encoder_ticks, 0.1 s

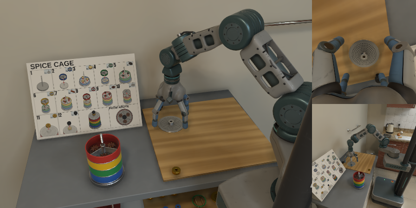R joints 18 -54 43 86 0 51 9, 584 211 58, 0 0 -100, 90 44 0, 147, tips 0 -83 158, 84 0 158, 0 83 158, -84 0 158. Torso joints 574. Base. Camera -318 449 744, 81 -16 -56, -20 -98 -1
2252,1438,2539,3024,2050,2630,2152,147,0,-83,158,84,0,158,0,83,158,-84,0,158,574,0,0,2048

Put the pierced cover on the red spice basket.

2251,1440,2564,3028,2050,2601,2152,128,0,-72,158,73,0,158,0,73,158,-73,0,158,574,0,0,2048
